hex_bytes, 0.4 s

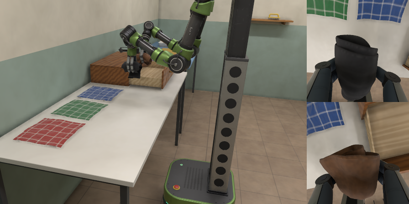R -55 414 1842, 0 100 0, 40 0 92, 25, tips 0 -22 146, 12 20 146, -12 21 146. L -119 409 1575, 0 100 0, 26 0 96, 27, tips 0 22 146, 12 -22 146, -12 -22 146. Base. Camera 642, 1 37 93, 100 -3 0

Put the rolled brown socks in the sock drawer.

800800800800800800D0D800800800800800800800800800800800800800800800CDA8008008008008008008008008007F97737FF
